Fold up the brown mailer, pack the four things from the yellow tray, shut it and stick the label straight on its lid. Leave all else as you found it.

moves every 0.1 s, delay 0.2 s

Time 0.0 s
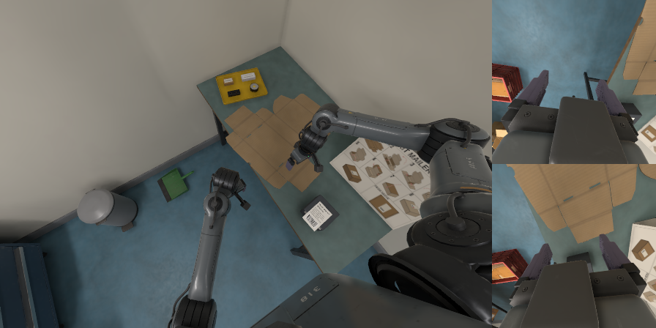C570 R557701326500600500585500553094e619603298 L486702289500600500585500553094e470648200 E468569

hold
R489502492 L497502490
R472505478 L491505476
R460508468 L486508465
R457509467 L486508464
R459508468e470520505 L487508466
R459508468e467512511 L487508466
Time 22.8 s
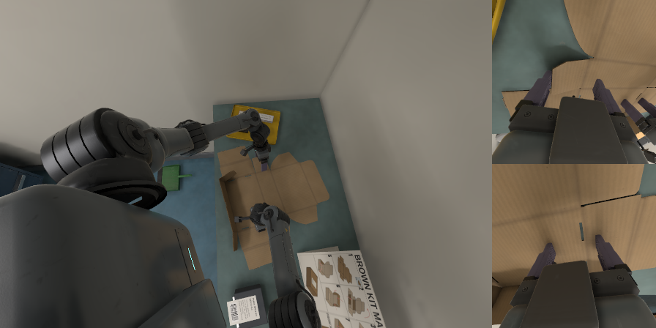C570 R514745269500600500530500404080e528636205 L520737339509596473529472408081e457639321 E566569

L502484489
L503486487500500500500
L504487486503500501500
L505489482506500502500
L507492478508500503500
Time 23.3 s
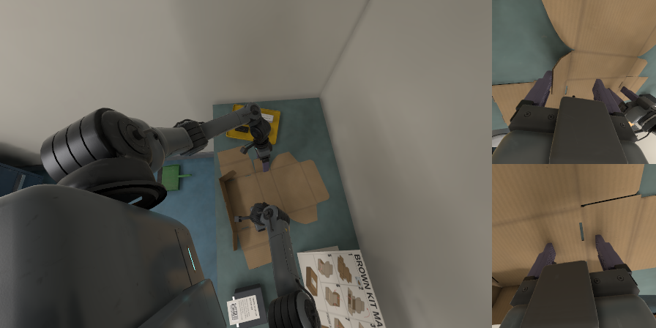C570 R514745269500600500530500405080e528636205 L521728333511593466527464411080e455639321 E566569

L507497475509500503500
L508502474510500503500
L508507473509500503500
L508512473506500502500
L507516476503500501500
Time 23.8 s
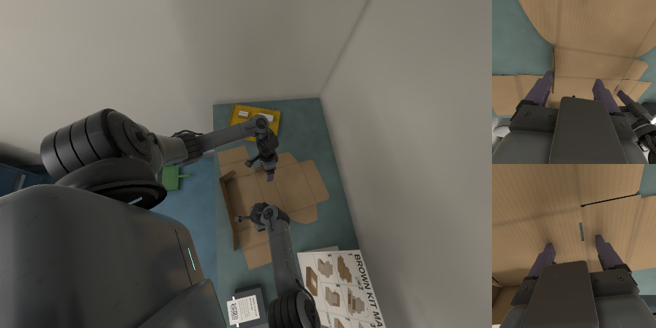C570 R514745269500600500530500405080e528636205 L525725320506598481529480406080e451644313 E566569

L506519480
L504519485
L502517492
L499512502
L497505510
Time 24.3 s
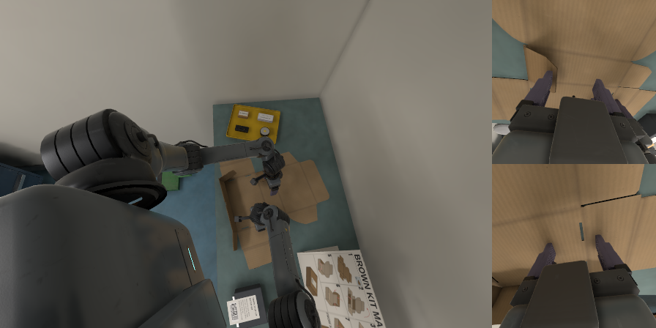C570 R514745269500600500530500405080e528636205 L530734307504599486529486405080e453647306 E566569

L495490515
L495475516501500500500
L495466517503500501500
L495464516505500501500
L496477511504500501500
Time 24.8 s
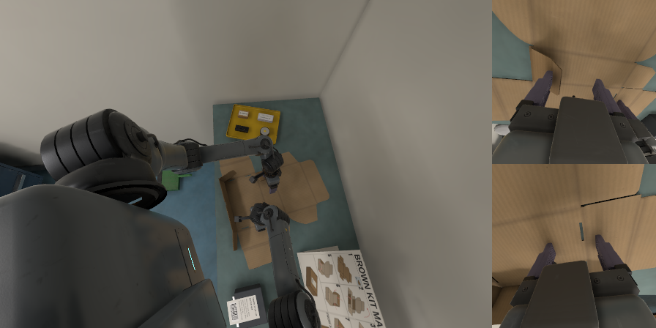C570 R514745269500600500530500405080e528636205 L528732311504599487529486405080e452646308 E566569

L497493505
hold
hold
hold
hold
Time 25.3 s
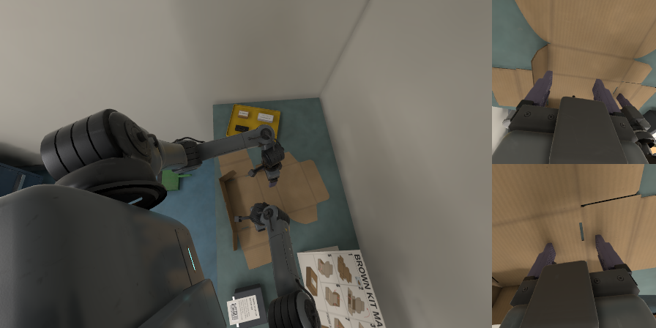C570 R514745269500600500530500405080e528636205 L527722315503600492529491405080e451646309 E566569

L500500500
hold
hold
L499500502
hold
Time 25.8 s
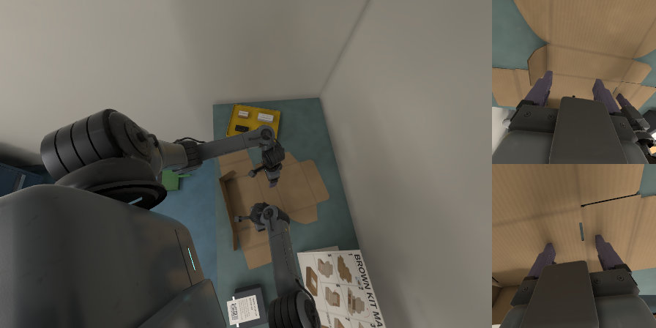C570 R514745269500600500530500405080e528636205 L527722315503600492529491405080e451646308 E566569

R500509498
R502494490
R504475480 L496501500
R503463472e528503462 L482503492501500500500
R498464467 L464506488502500501500
R487470464e504512456 L454511488502500501500
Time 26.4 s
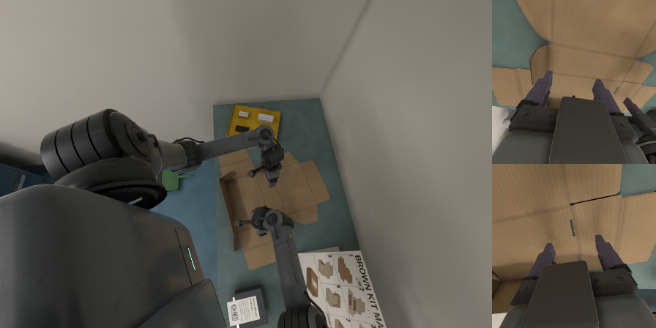C570 R515738263500600500530500404080e533637198 L525722315503600492529492405080e451646308 E566569

R479476463e484520453 L455515488503500501500
R472482464e470522456 L459521488503500501500
R466488467e461521460 L463526489502500501500
R462494472e458518463 L469533492503500501500
R458500475e462512467 L477537494503500500500
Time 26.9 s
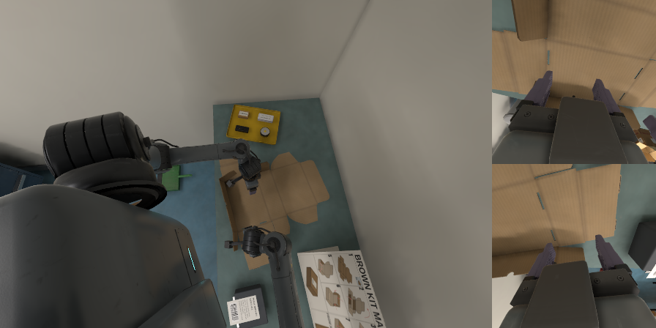C570 R505724244500600500530500405080e532645174 L503731308501600497530497405080e428644306 E566569

R457506479e477506473 L487528497
R459512484 L497516500
R476522492 L502509501
R495532498 L502507500
R503536501 L501507500
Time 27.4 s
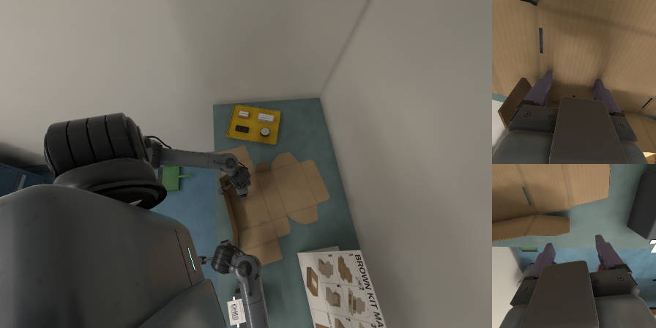C570 R482727232500600500530500405080e517650159 L494745306500600500530500404080e421641308 E566569

R507532500 L501509500500500500500
R525515495e518495499 L501511500
R544497493e523493487 L501512500
R549490503e518494493
R541490518e510497507
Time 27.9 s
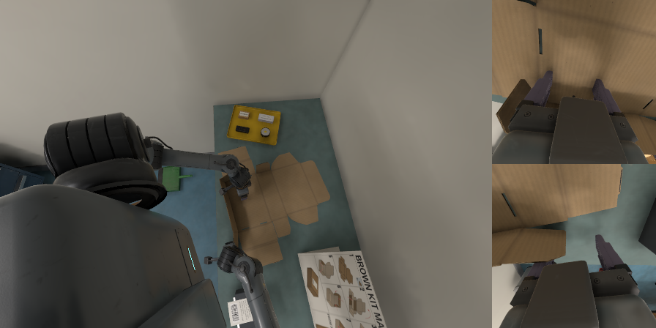C570 R489741231500600500530500405080e526648164 L494745306500600500530500404080e422642308 E566569

R529492533e502500523
R517494540e496500534
R505496539
R496498533
R485501527
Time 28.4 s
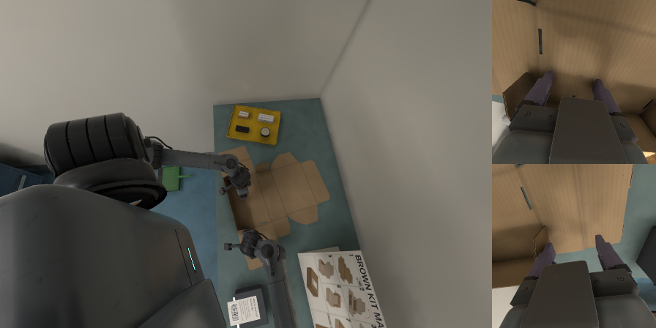C570 R505736246500600500530500405080e531646171 L494745306500600500530500404080e422642308 E566569

R479502523
R484502513
R498500504
R521500499502500500500e513497497
R541501499503500501500e524493494
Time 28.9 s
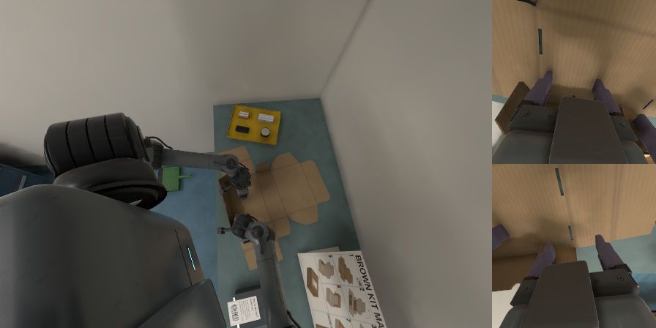C570 R498737258500600500530500405080e523646185 L494745306500600500530500404080e422642308 E566569

R550502500503500501500e525492494
R550502501503500501500e522492495
R549503501e520491497
R550504501502500500500e519490500
R549506503503500501500e518490503
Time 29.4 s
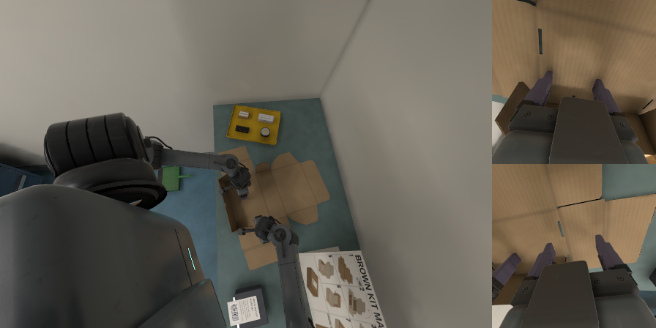C570 R520738258498600505530505405080e534643183 L494745306500600500530500404080e422642308 E566569

R546508503503501501500e514490506
R534508503
R520507502
R509509502
R503511501
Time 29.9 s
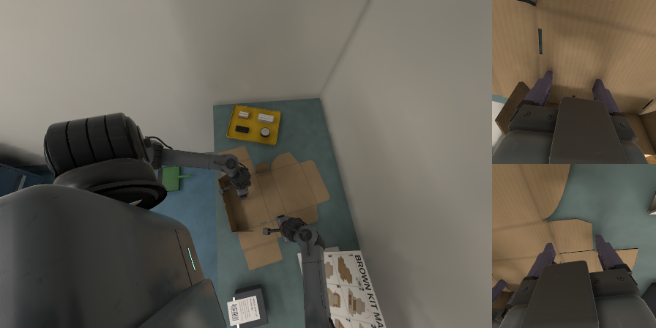C570 R542742260497600508529509405080e542637186 L494745306500600500530500404080e422642308 E566569

R501508500
hold
hold
R499502505
R497501510
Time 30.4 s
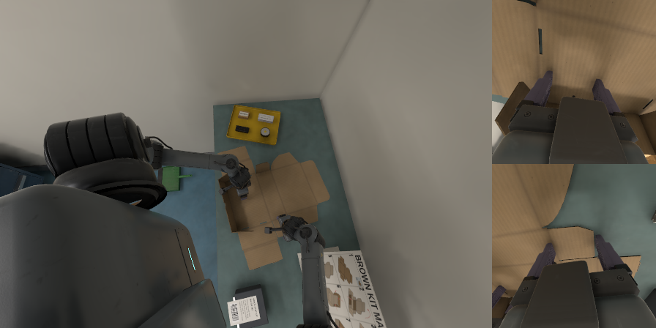C570 R544745261498600507529508405080e540637190 L494745306500600500530500404080e422642308 E566569

R497499510500499500500
R498495507499499499500
R498490508496500498500
R498487509493500498500
R497487511492500498500
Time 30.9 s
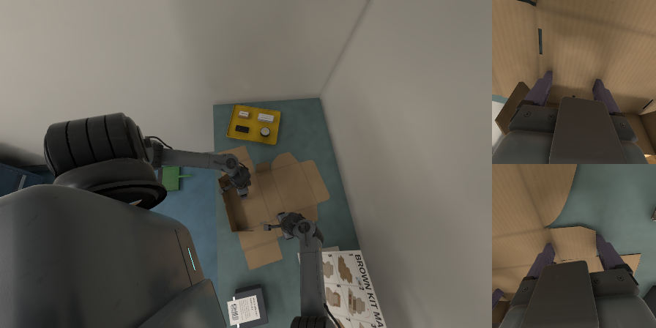C570 R543744262500600502529502404082e539636194 L494745306500600500530500404080e422642308 E566569

R498488511495500498500
R500495502503500501500
R503504493511500503500
R503512492514499504500
R501515496513499504500
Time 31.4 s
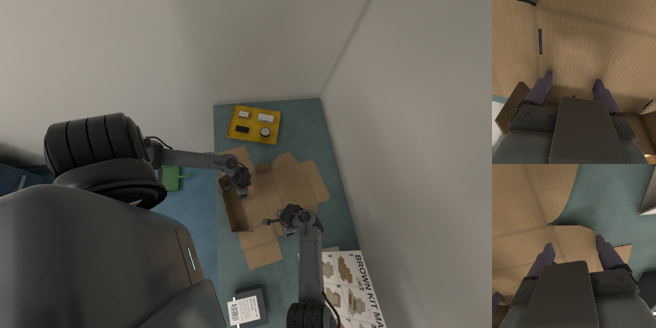C570 R543740263501600495529494404080e537634201 L494745306500600500530500404080e422642308 E566569

R499510504509500502500
R499502507504500501500e502499501
R499495508507500502500
R499488507512500503500
R499481507515500504500
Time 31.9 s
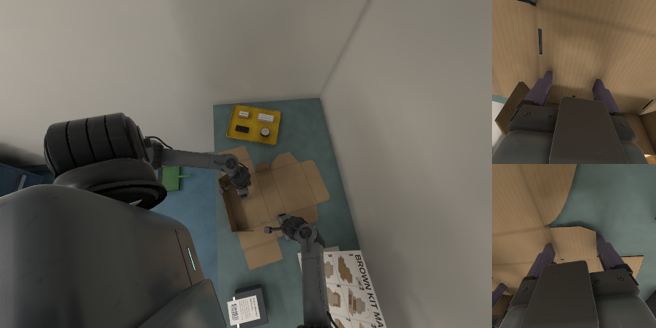C570 R543744262497599510530511405082e541637189 L494745306500600500530500404080e422642308 E566569

R498478508515500504500
R498478510512500504500
R497479511509500503500
R497481513506500502500
R497484512503500501500
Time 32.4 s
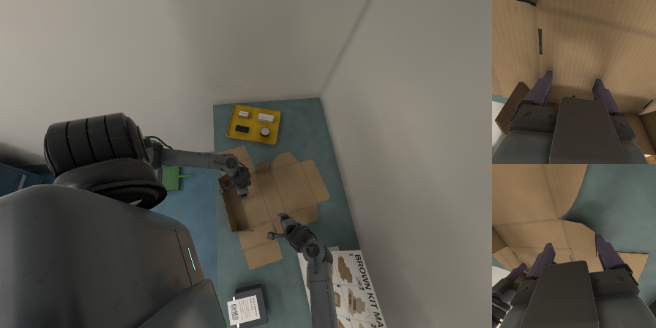C570 R543735264490594531528533410081e545638174 L494745306500600500530500404079e422642308 E566569

R497485513500500500500
R496487515e502496515
R496487518502500500500e502497512
R495488521505500501500
R494492524504500501500
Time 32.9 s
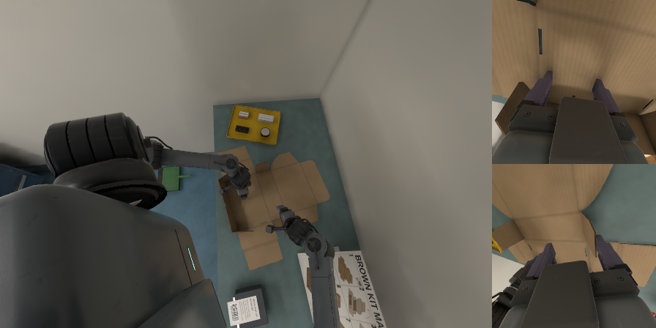C570 R540726272489593535527536411080e546637175 L494745306500600500530500404079e422642308 E566569

R493497526
R493503527
R493509527
R493515524
R494519521
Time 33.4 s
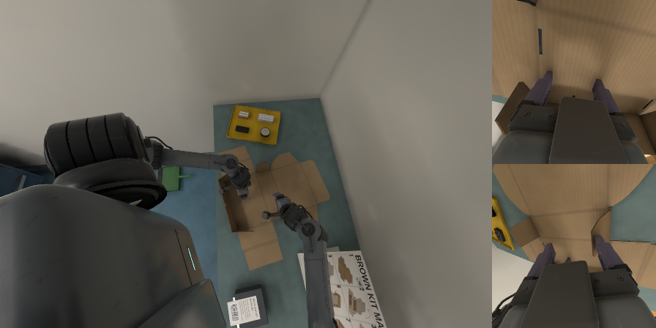C570 R536725287488591539527540413080e543637186 L494745306500600500530500404079e422642308 E566569

R496519515
R498517509
R501513499
R504506490
R506493485497500499500e512501487
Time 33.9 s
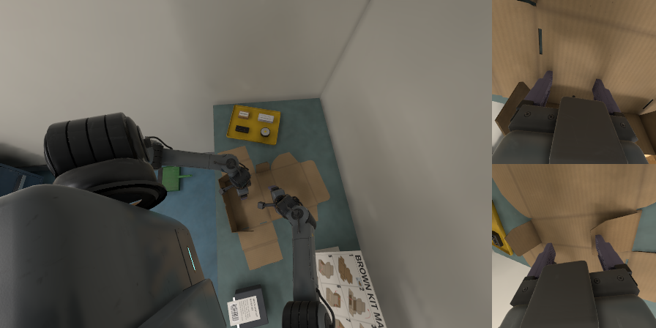C570 R533734296488591539527540413080e535634201 L494745306500600500530500404079e422642308 E566569

R505479485492500498500
R505469486487500496500
R505466487485500496500
R504478492490500497500
R503492496
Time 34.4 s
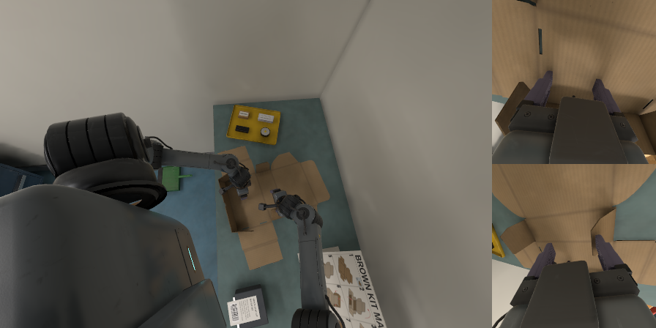C570 R535725289492596526528527408080e540634198 L494745306500600500530500404079e422642308 E566569

hold
hold
hold
hold
hold
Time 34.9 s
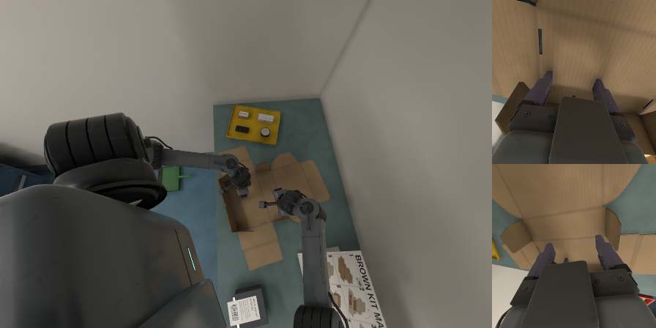C570 R535721287494598520529521407080e540632200 L494745306500600500530500404079e422642308 E566569

R502500499
hold
hold
hold
R503499491499483496514
R505499484498466492500
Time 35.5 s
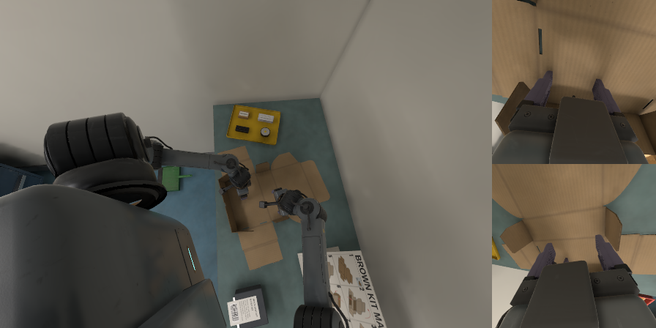C570 R536721287494598520529521407080e540632200 L494745306500600500530500404079e422642308 E566569

R506500481497460492500e517486503
R505500481496460493500
R506500482496460493500
R506502482496460494500
R506503482495460495500
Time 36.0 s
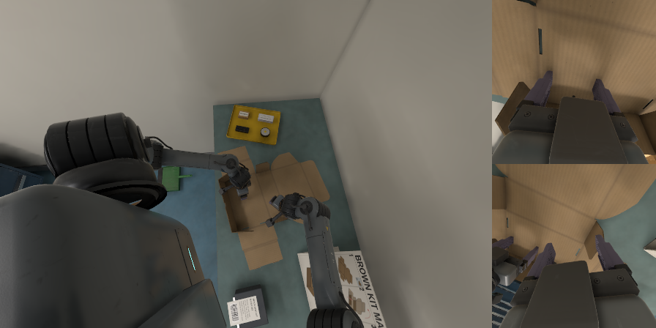C570 R538721279496599512582510443080e547627200 L494745306500600500530500404079e422642308 E566569

R506503482495460496500
R506503483495459497500e509487507
R506506484496462497500e507488507
R504514490497477498500
R502523495
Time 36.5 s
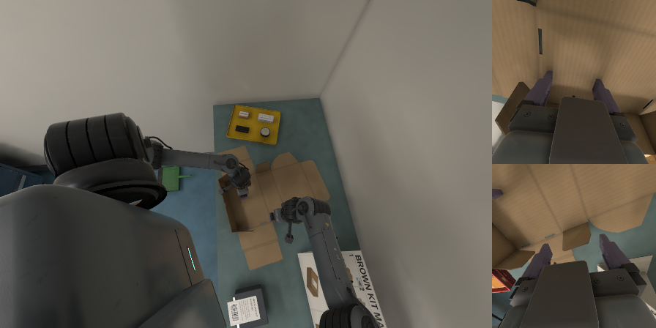C570 R541723270499600502599500517094e553621203 L494745306500600500530500404079e422642308 E566569

R500528499
R500526499
R496514498
R492501496
R491490495
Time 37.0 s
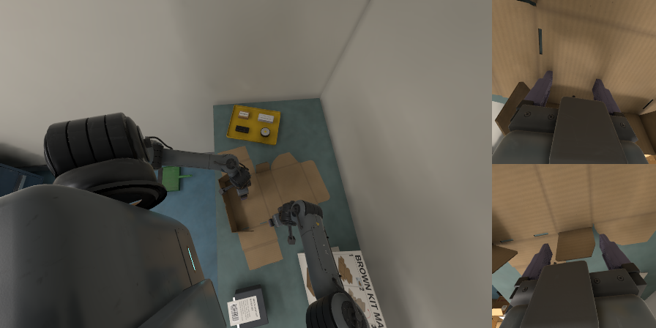C570 R540735268500600500596500530094e547623207 L494745306500600500530500404079e422642308 E566569

R490484495
R484481494500500502500
R480481493499500503500
R477484492498500505500
R474487491498499507500
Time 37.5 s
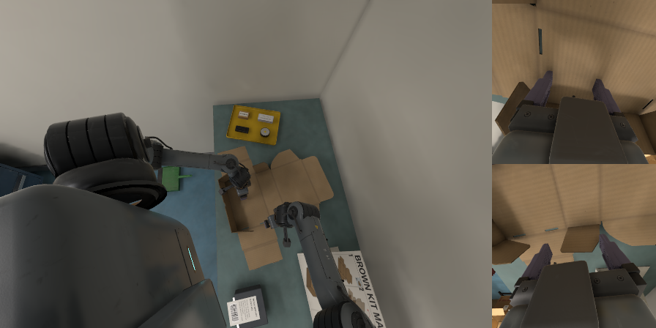C570 R535728266500600500596500529094e550623203 L494745306500600500530500404079e422642308 E566569

R478488491498500507500e503499498
R477492492497500507500e500501500
R477497492498500505500e496505499
R476501491499500503500
R479504492
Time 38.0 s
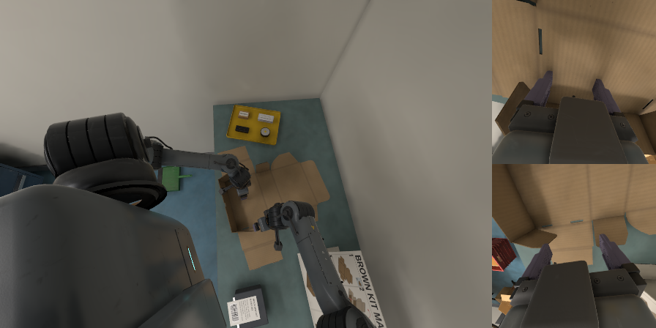C570 R521722262489599497595512530094e552623201 L494745306500600500530500404079e422642308 E566569

R481506493
R486507495
R490508495500500500491 L501509500500500499472
R495507497501500497500 L501492501501500496500
R498506498502500494472 L501472503502500493500
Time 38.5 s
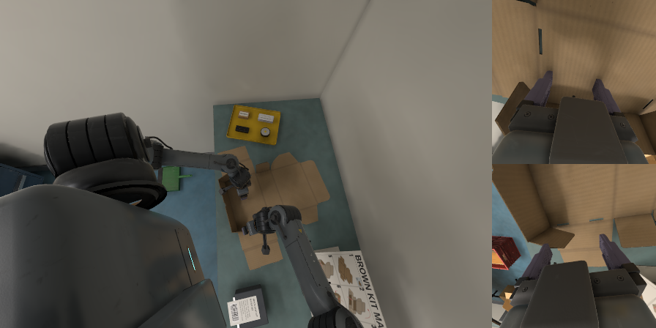C570 R510724259487599496595514529094e548627199 L494745306500600500530500404079e422642308 E566569

R500506501502500494500 L498457508502500492500
R502507501501500494470 L494455513502500493500
R506506502501500494500 L492461522503500493500
R507504502502500495500 L489470530503500492500
R505503502502500496500 L487485538502500492500
